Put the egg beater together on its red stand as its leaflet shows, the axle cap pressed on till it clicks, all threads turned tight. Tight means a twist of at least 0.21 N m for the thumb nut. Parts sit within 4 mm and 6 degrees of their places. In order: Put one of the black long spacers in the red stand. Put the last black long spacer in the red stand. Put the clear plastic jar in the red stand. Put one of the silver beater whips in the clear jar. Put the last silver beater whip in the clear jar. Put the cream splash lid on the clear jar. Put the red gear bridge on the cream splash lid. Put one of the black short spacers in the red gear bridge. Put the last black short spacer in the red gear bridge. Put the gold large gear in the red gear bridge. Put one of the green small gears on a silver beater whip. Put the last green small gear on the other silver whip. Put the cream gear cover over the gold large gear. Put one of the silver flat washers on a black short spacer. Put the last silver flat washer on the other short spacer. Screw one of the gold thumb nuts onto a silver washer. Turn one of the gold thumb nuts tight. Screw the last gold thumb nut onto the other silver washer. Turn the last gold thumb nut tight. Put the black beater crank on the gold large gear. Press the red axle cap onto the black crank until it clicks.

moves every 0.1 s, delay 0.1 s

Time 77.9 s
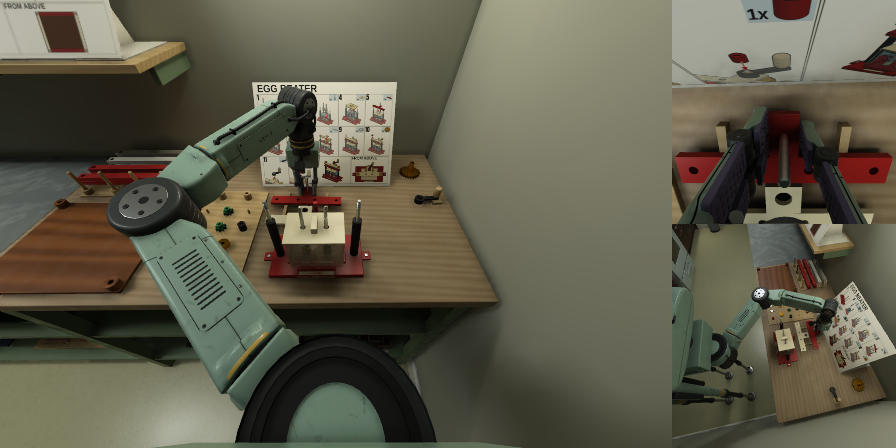C548 R481611386500600500600500496028e436561308 E500548

R504464482500499500500e496480489
R506457475e496475487
R507456471499499500500e496477486
R507457469e496478485
R507458468499499500500e497478484
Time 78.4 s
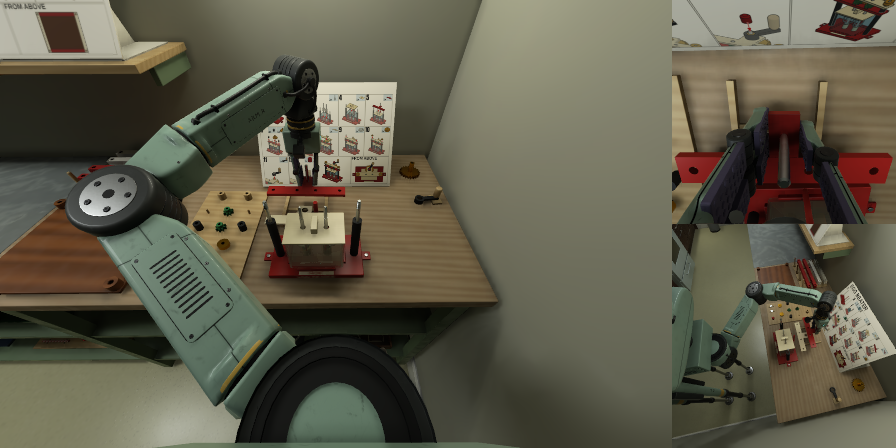C548 R483593376500600501600500497028e434552302 E500548

R508459466e497479483
R509461464e497480483
R508464462499499500500e497480481
R508466459e496482479
R508474457e494487478
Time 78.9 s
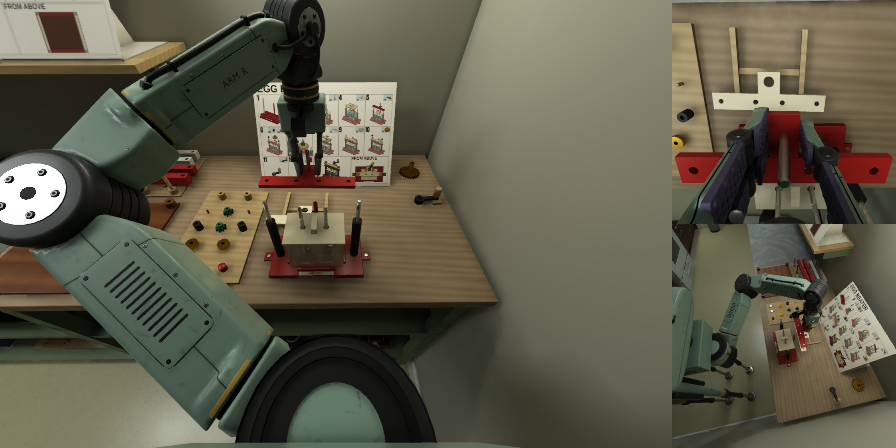C548 R487572357499600501600501499028e432541292 E500548

R508483458e493491478
R506495468498499499500
R504504479
R502505491
hold
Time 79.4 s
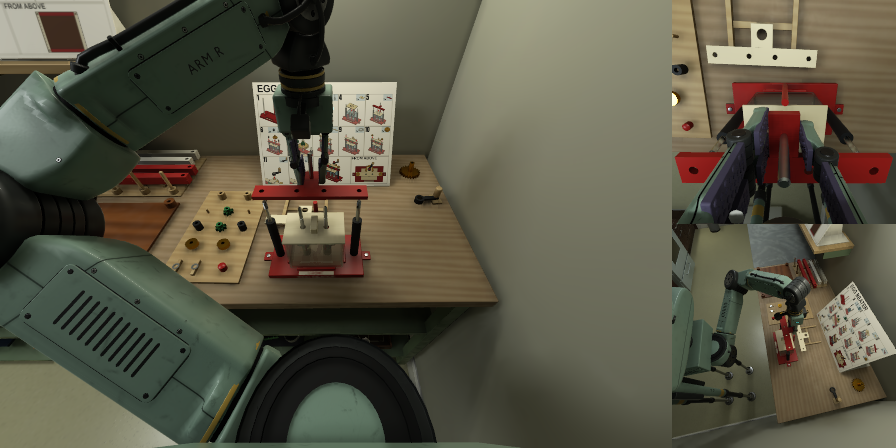C548 R490565339500600501600500500028e428537282 E500548

R500500500
hold
hold
hold
R500502500
R500504500
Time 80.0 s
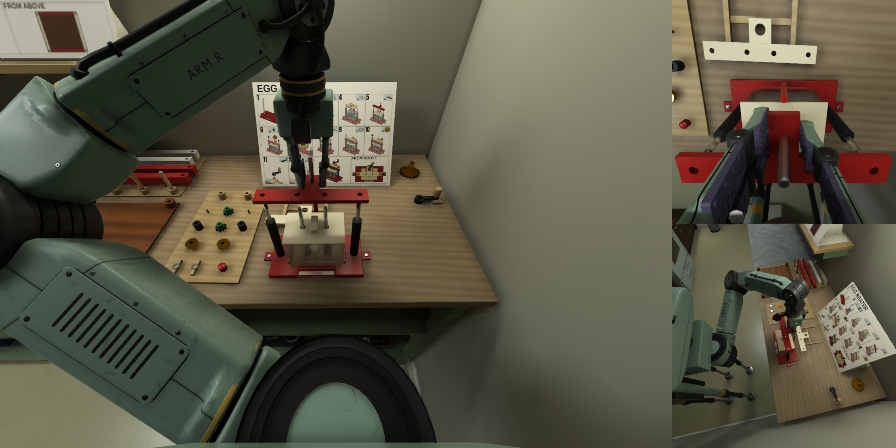C548 R491566338500600500600500500028e428537282 E500548

R500505500
R500505500
R500507500
R500509500
R500510500
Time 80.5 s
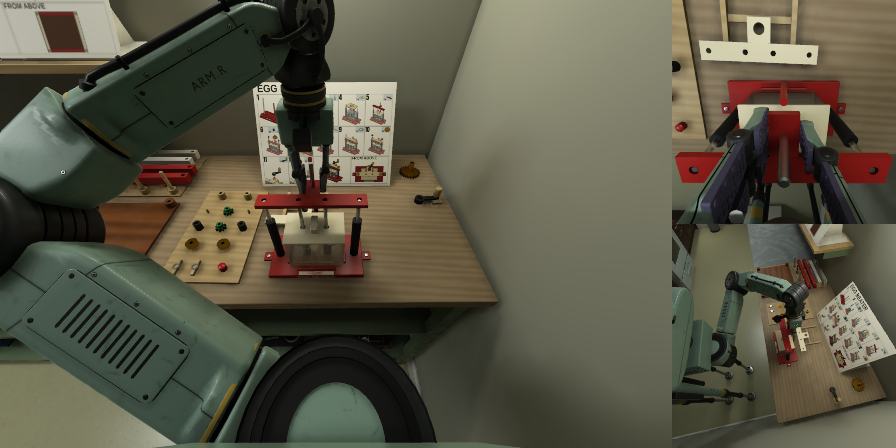C548 R491569338500600500600500500028e427539282 E500548

R500508500
R500505500500500500500
hold
hold
hold
R500511500
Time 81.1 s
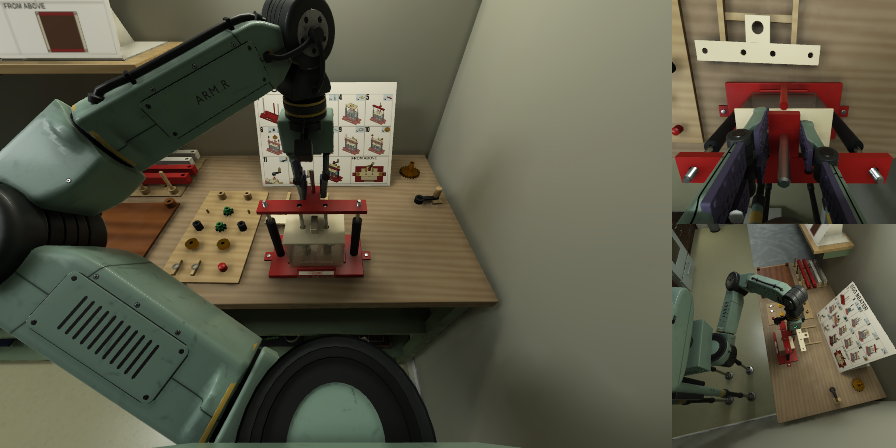C548 R491572338500600500600500500028e426541282 E500548

R500522500e495508498
R500521500e496507498
R500514500
R500506500
hold
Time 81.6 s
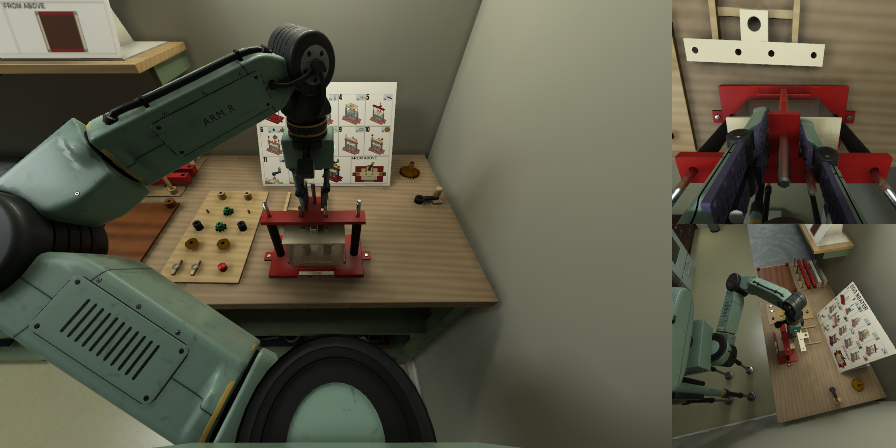C548 R491580338500600500600500500028e425544282 E500548

hold
R500501500500500500517
hold
hold
hold
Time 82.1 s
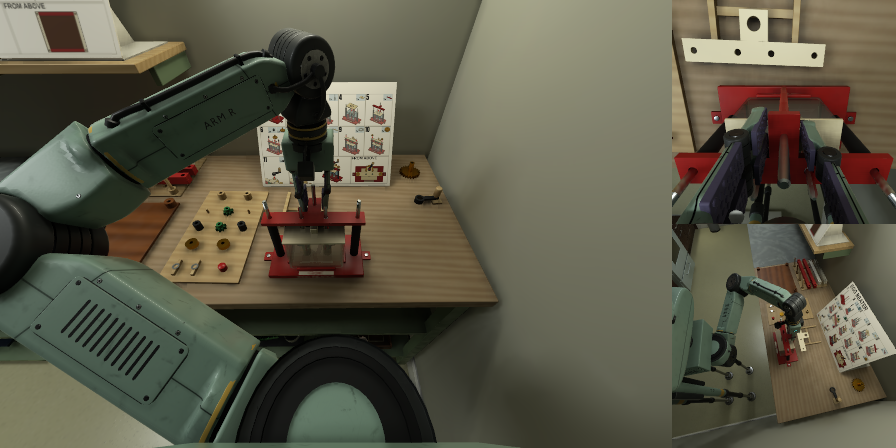C548 R491581338500600500600500500034e424544282 E500548

hold
hold
R500494500
R500484500
R500476500
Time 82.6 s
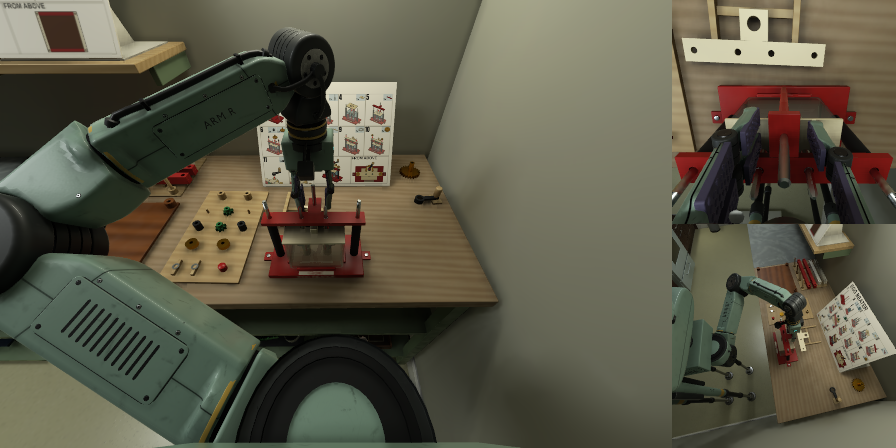C548 R491580338500600500600500500045e425544282 E500548

R500473500
R499480504
R497491513e506493505
R490504522
R482517528
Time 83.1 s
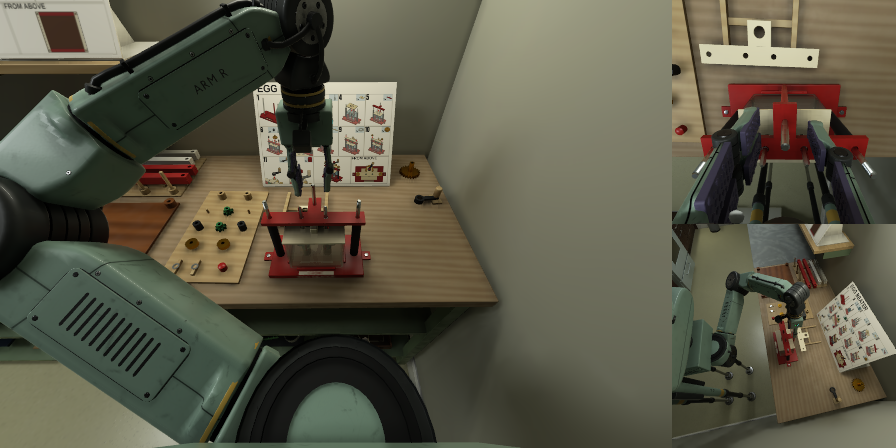C548 R490569341500600500600500500045e427539283 E500548

R473525525
R464529517e487520492
R458528508e485510478
R455525500e486504470
R453523495e486508470
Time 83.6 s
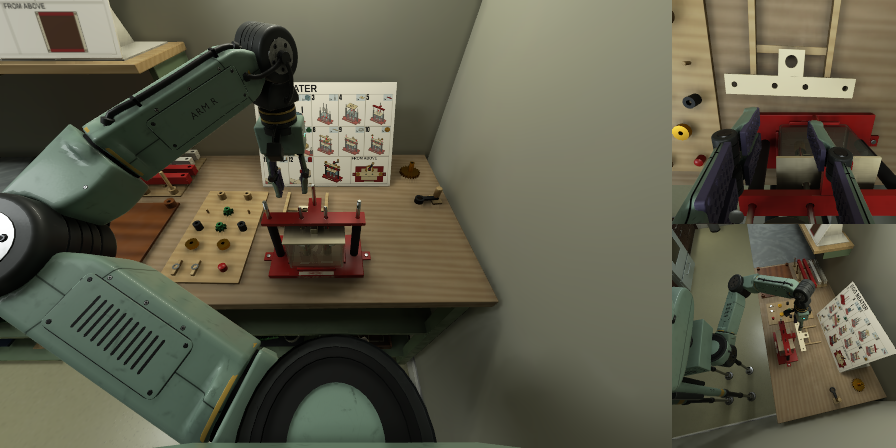C548 R475582351500600500600500500045e423547282 E500548

R453521493e486515473
R452522493e487517475
R453522493e491508474
R458521495e495499476
R467519498e497500485
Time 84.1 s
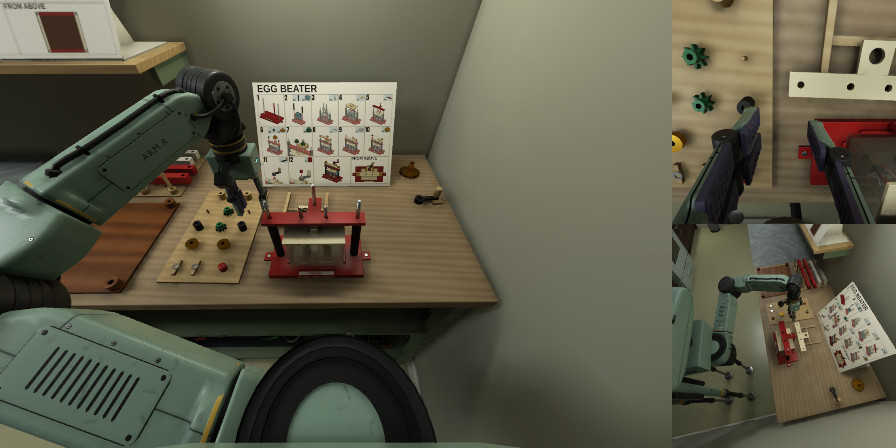C548 R449594348501600500600499500045e416553266 E500548

R478515499
R491508500
hold
hold
hold
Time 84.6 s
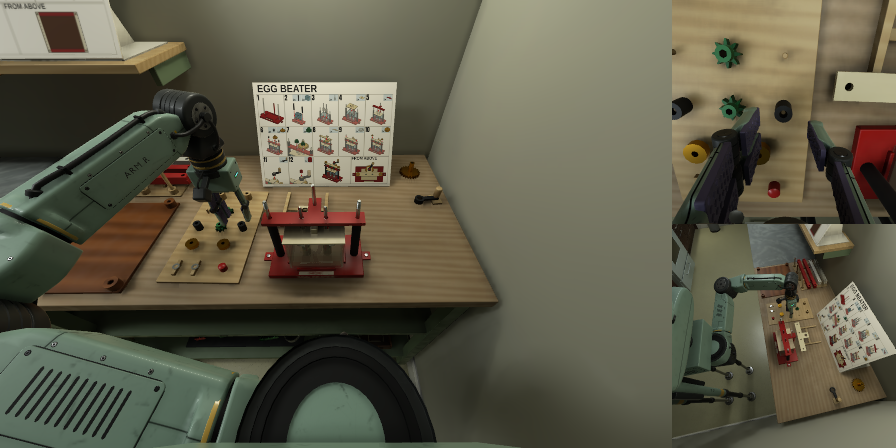C548 R439601348500600500600500500045e415554262 E500548

R500513500
R500525499
R500526499
R500518500
R500510500
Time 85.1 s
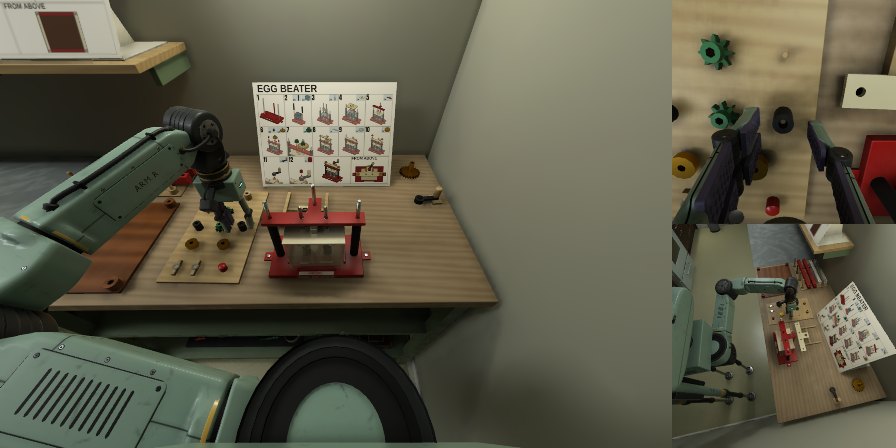C548 R439608348500600500600500500045e414558261 E500548

hold
hold
R500500500500500500464
hold
hold
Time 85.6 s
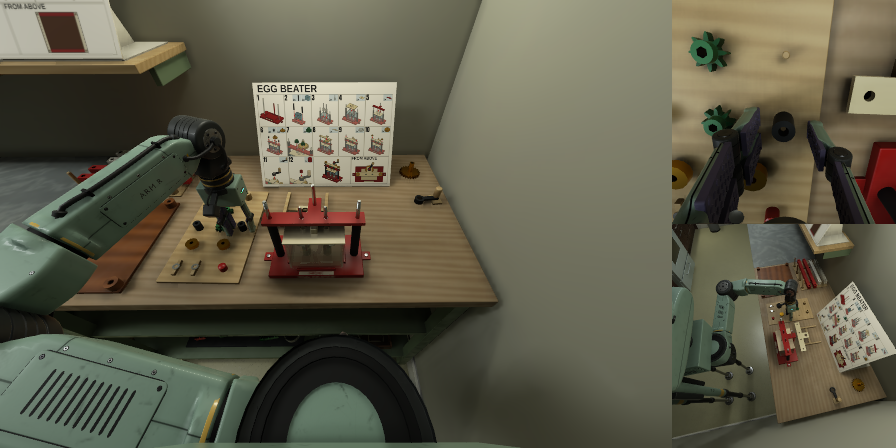C548 R439611348500600500600500500042e414560261 E500548

hold
hold
hold
hold
hold
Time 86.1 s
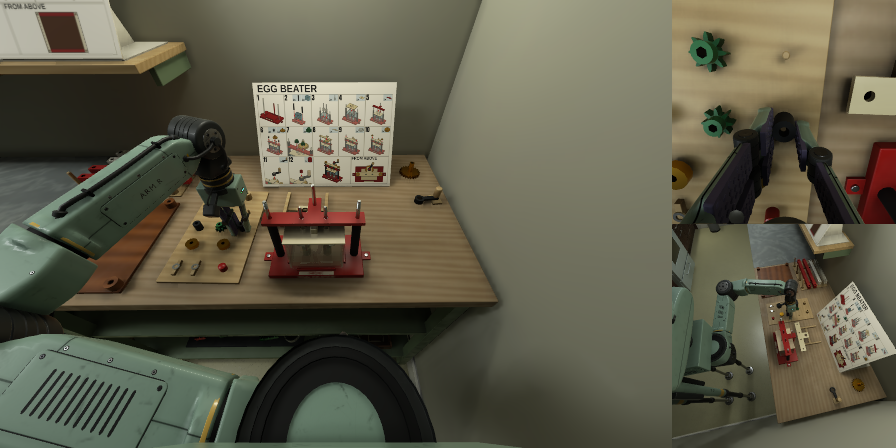C548 R439611348500600500600500500019e414560262 E500548

hold
hold
R500484500e503488501
R500468500
R503458498
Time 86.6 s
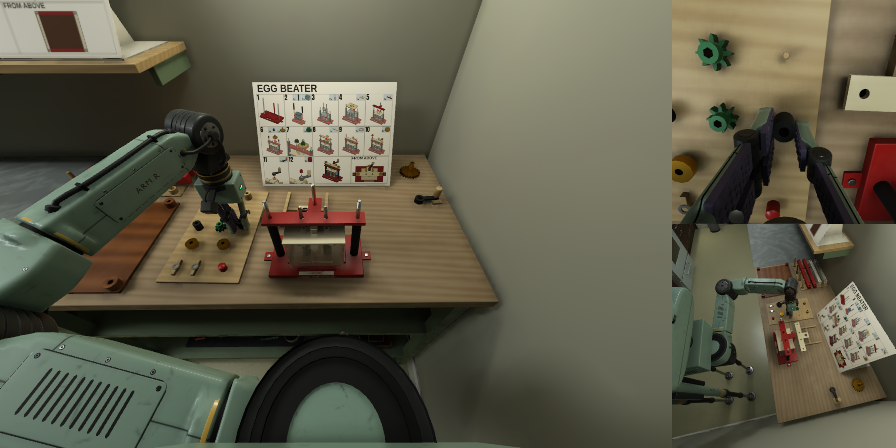C548 R439606348500600500600500500019e414558261 E500548

R507454496e507476502
R513451494e508473501
R518450492e509474501
R523453489e510475501
R528456486e510478501
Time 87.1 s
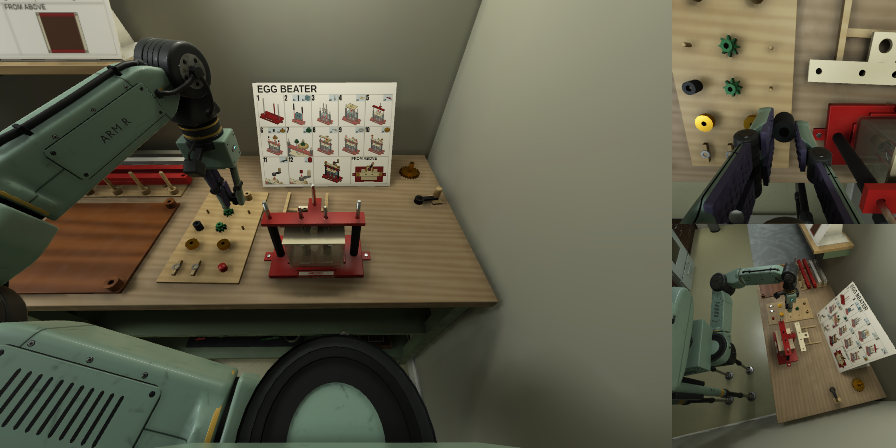C548 R445581345500600501600500500019e418545262 E500548

R533460481e507486503
R535466478e503495505
R535475473e501499502
R534484469
R524497474
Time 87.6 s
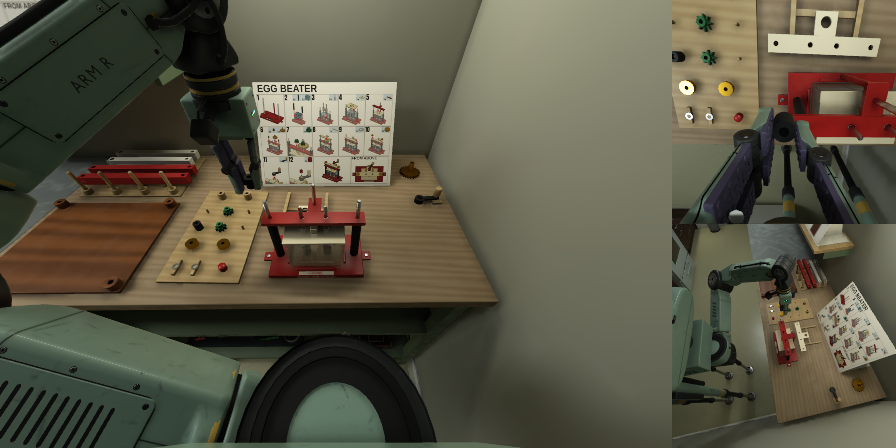C548 R463563333500600501600500500019e421538262 E500548

R513507483
R505508492
hold
hold
hold
R499503500499500500500
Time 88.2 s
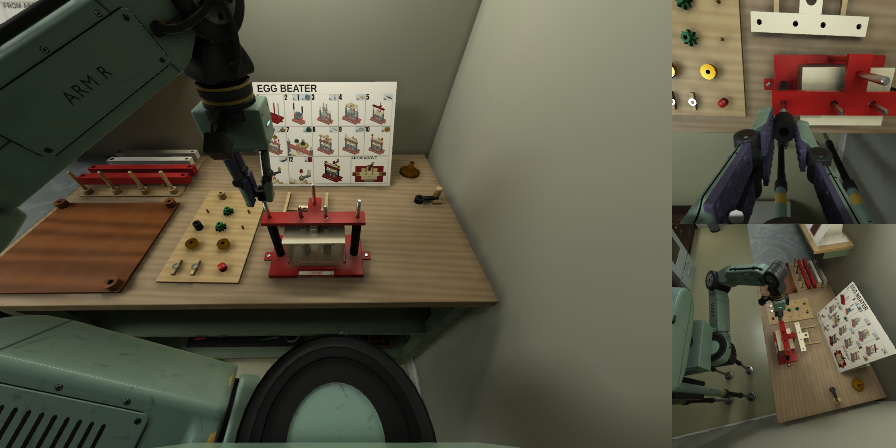C548 R468564326500600500600500500019e420539259 E500548

R499505500
R500507500
R500507500
R500505500
hold
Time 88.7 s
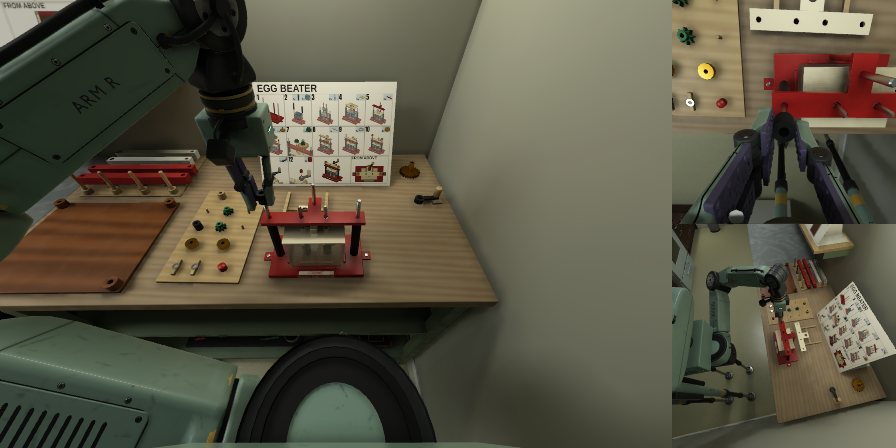C548 R468566326500600499600500500019e419540259 E500548

hold
hold
R500514500
R500527500
R500526500e495510497
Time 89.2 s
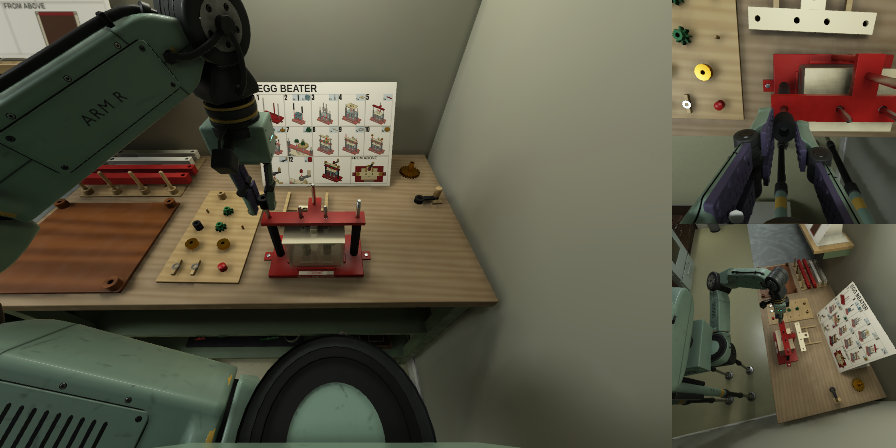C548 R468571326500600499600500500019e419542259 E500548

R500516500
R500508500
R500503500
hold
hold
R500501500499500500517
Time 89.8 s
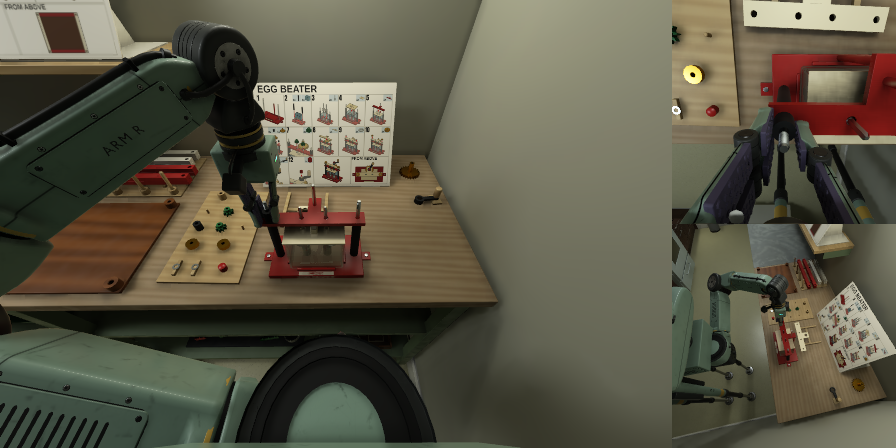C548 R468578326500600499600500500019e417546258 E500548

hold
hold
hold
hold
hold
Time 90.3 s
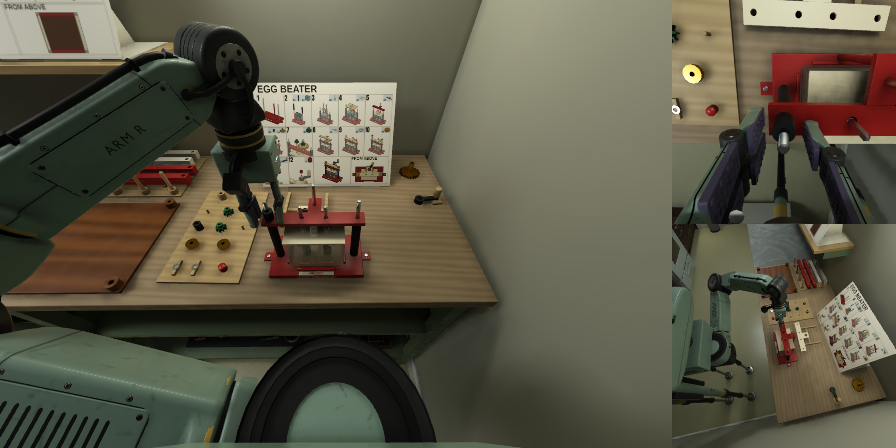C548 R468578326500600499600500500036e417545258 E500548

R500494500
R500484500
R500477500
R500475500
R499481506500500500508
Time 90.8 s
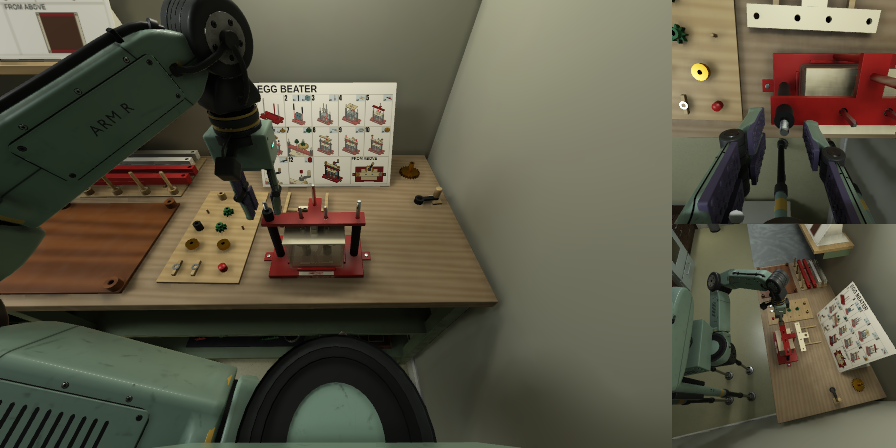C548 R468571326500600499600500500036e418543259 E500548

R498493516e505493511
R494507529e504499518
R489517540e503506525
R481523543501500500500e501511525
R473524541e500514521
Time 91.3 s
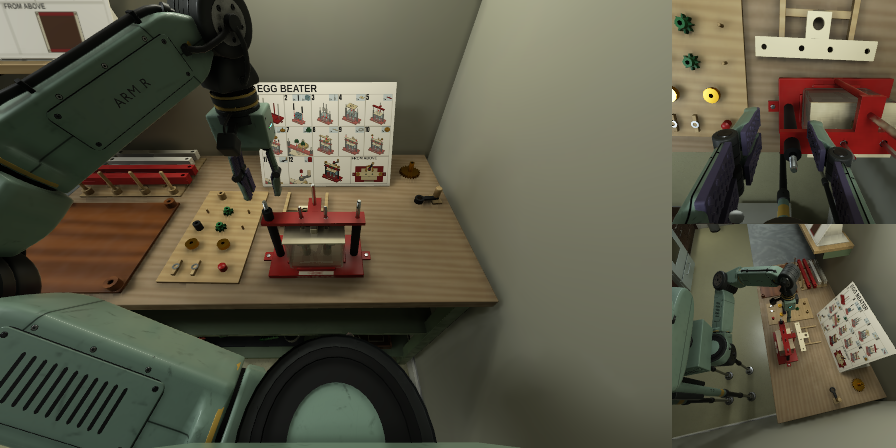C548 R465571340500600498600500500044e421541267 E500548

R464521534e498515513
R456518524e496514504
R450515512e495504491
R446513502e495498481
R444512495e494502478
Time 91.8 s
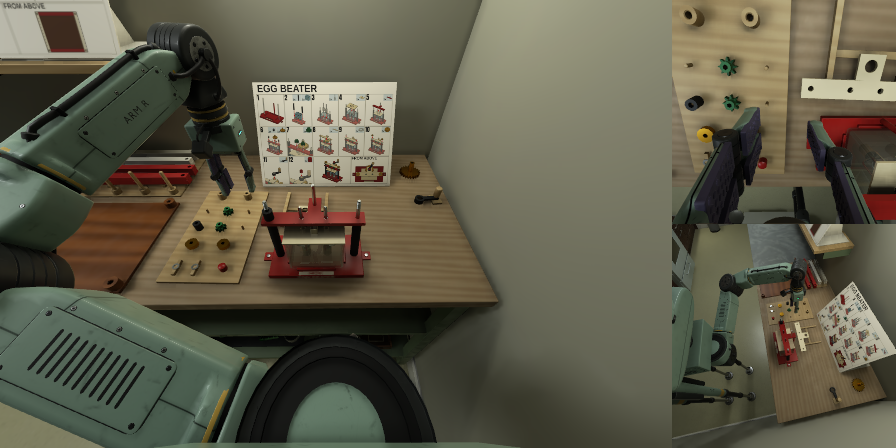C548 R443582353501600499600499500044e420547272 E500548

R447514490501500501500e492510479
R448520489e491514481
R452525490e492516484
R460530493e493518488
R471533497e494519493
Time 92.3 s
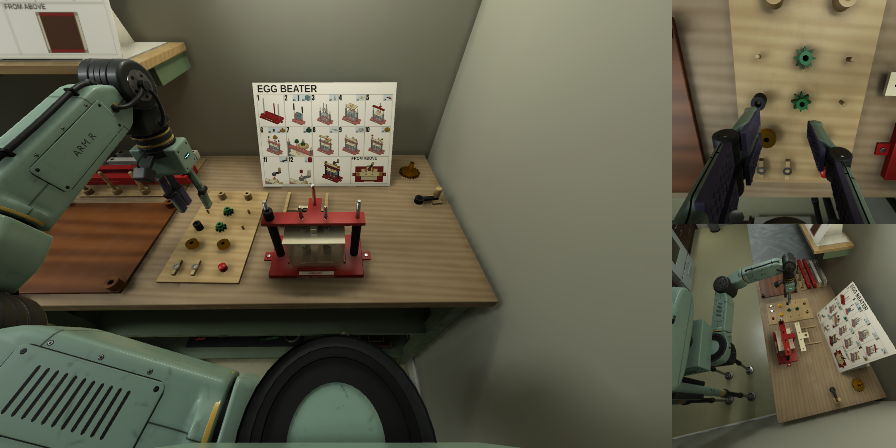C548 R415592349501600500600499500044e416552262 E500548

R483526500e496514496
R493513501e499505498
hold
hold
hold
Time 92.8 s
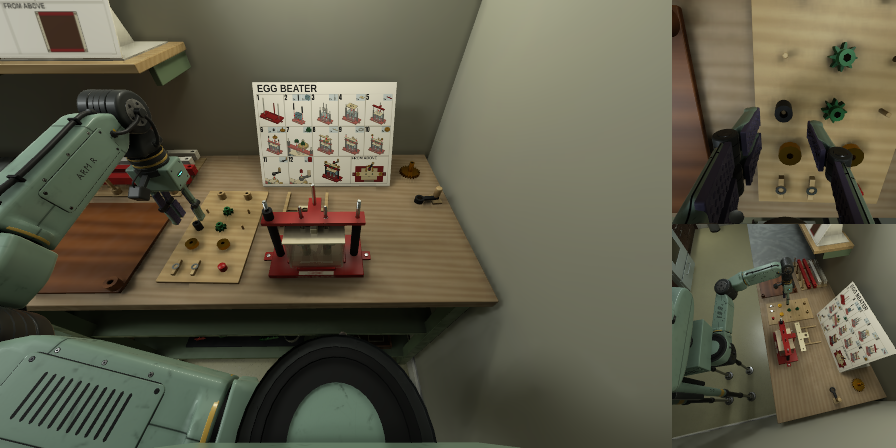C548 R409600349500600500600500500044e414557261 E500548

R500513499
R500525499
R499527500
R500518500
R500510500
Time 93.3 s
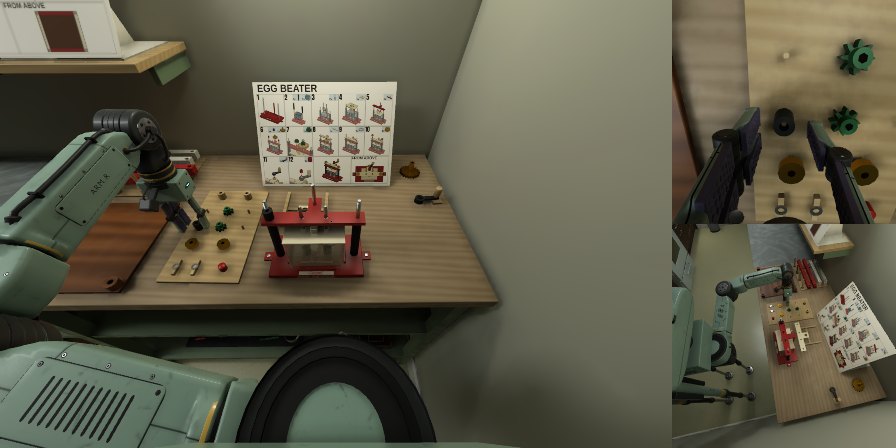C548 R409609349500600500600500500044e413562260 E500548

hold
R500500500
R500500499501500500464
hold
R500500500500500500500
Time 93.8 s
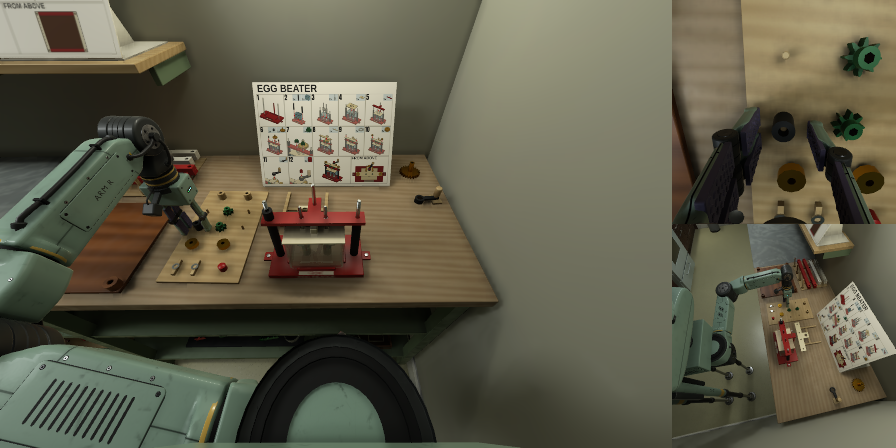C548 R409611349500600500600500500043e413563259 E500548

hold
hold
hold
hold
hold
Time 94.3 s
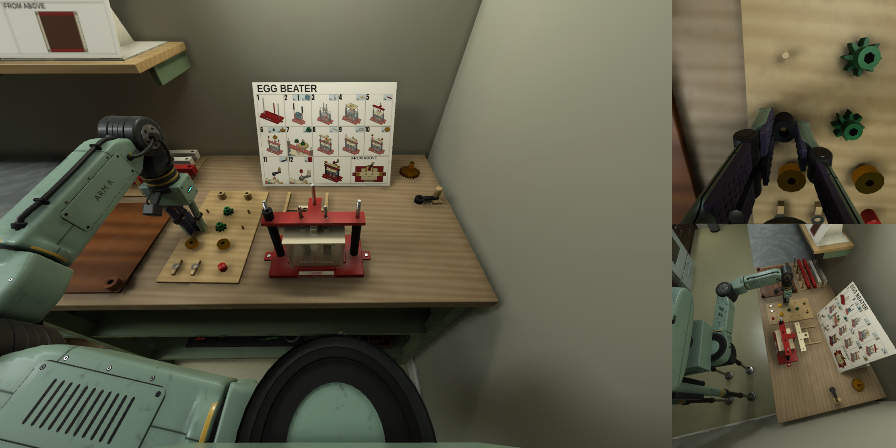C548 R409611349500600500600500500020e413563259 E500548

hold
hold
R500484500e502489501
R502469499e503483502
R512464497e504480500
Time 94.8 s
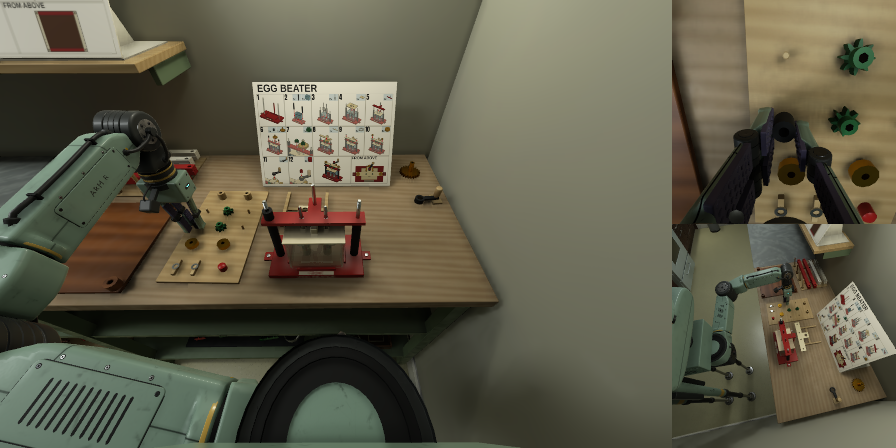C548 R409606349500600500600500500019e413562259 E500548

R524467494
R534467493
R541466494
R545467495e507478504
R546468497e508477506
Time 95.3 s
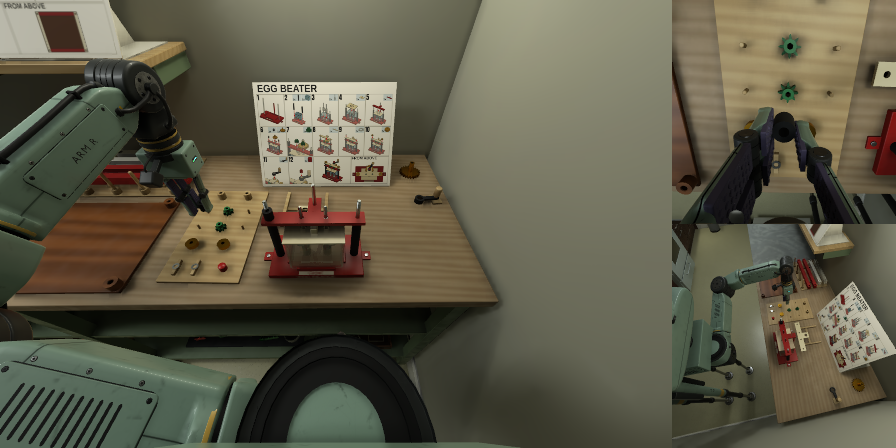C548 R425588345499600501600501500019e415552259 E500548

R546469499e509479509
R547470500e510480512
R548471500e511480514
R550472500e510485518
R550475499
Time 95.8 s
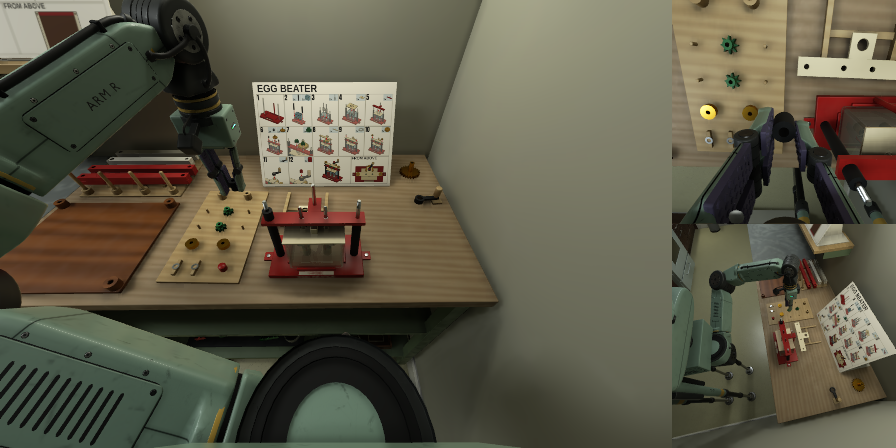C548 R450572344499600500600501500019e420540263 E500548

R551478498e511490523
R552481496
R553483494
R553487491e512495525
R554491488e512497525
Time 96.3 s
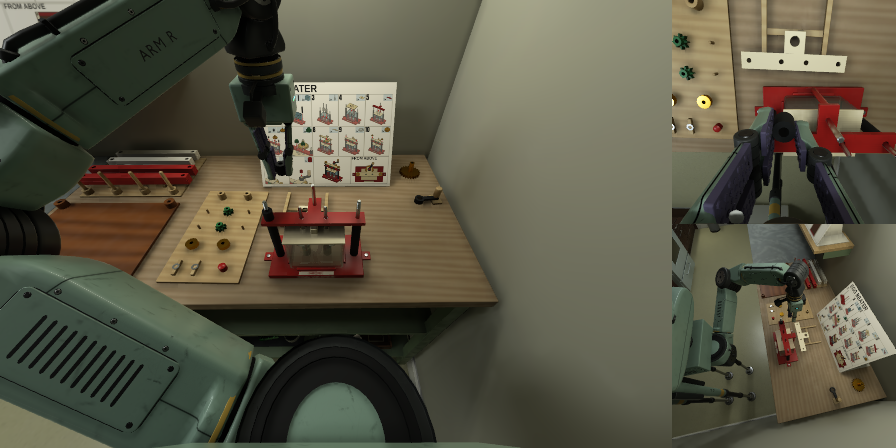C548 R478561342499600500600501500019e427533274 E500548

R552496484e513491517
R551499480e515486511
R548504476e512495516
R545508475e510502520
R532512481e506503515
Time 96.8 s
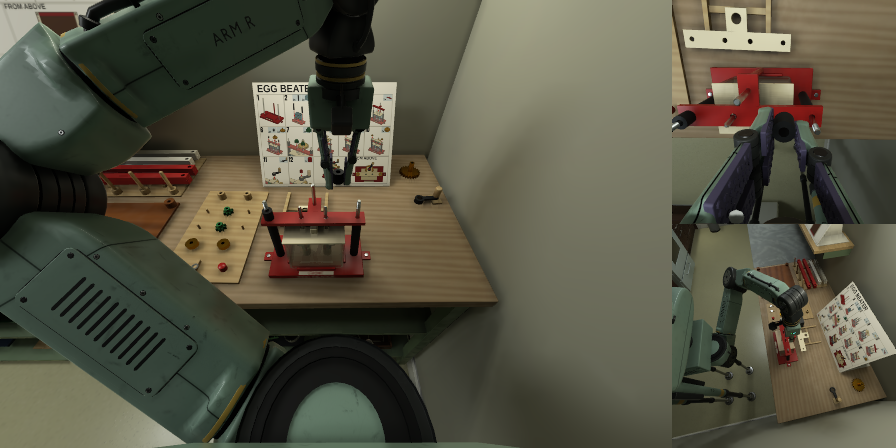C548 R505560331499600501600501500019e434529284 E500548

R520513486
R509508493
hold
hold
hold
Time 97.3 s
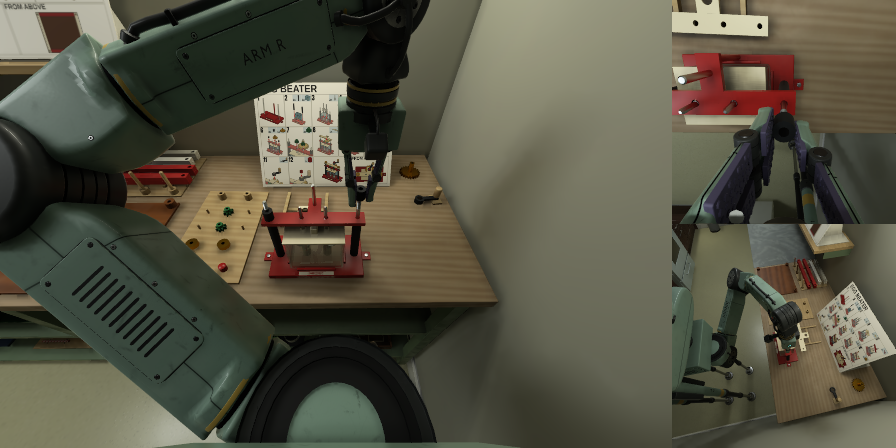C548 R513564326500600500600500500019e436530288 E500548

R500503500499500500500
R500506500
R501507500
R500507500
hold
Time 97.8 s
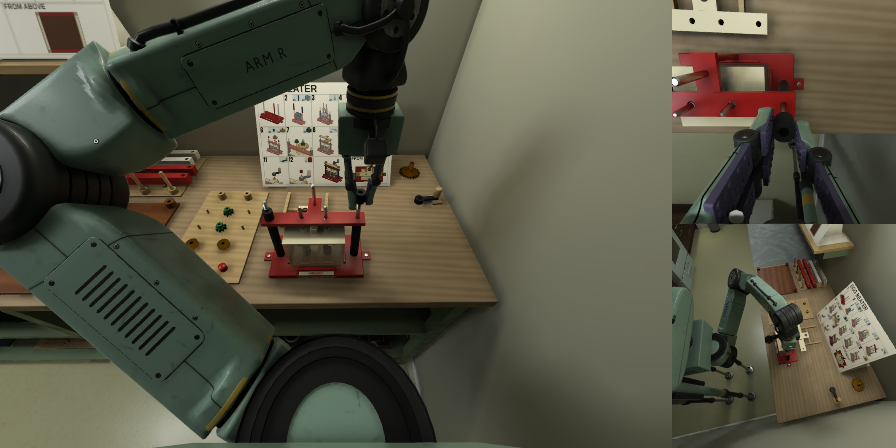C548 R513566326500600499600500500019e436531288 E500548

hold
hold
R500515500
R500528500
R500527500
